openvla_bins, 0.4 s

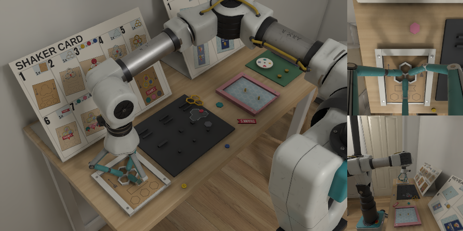R -127 174 983, -1 71 70, 97 -16 18, 18, tips 0 -14 166, 14 8 167, -14 8 167. Camera 808, 0 -71 -71

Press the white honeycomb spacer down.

128 114 115 129 118 135 32 128 127 129 127 128 129 128 128 129
